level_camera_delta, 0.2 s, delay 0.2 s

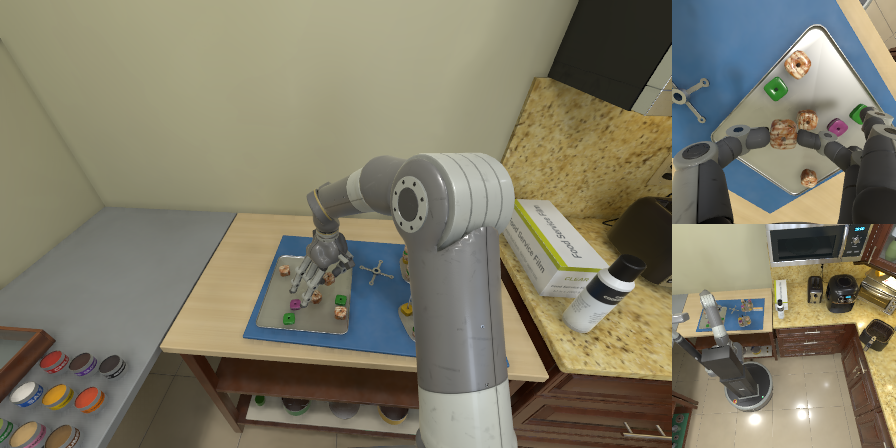R -23 662 561, -1 100 0, -80 0 -60, 30, tips 0 -28 158, 30 105 171, 0 25 160, -30 104 172. Base. Head -2 39. Camera 753, 0 63 78, 100 0 0

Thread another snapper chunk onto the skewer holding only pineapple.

R590477478500506499485t500502499i500497502m500495498r500497502 B500500500
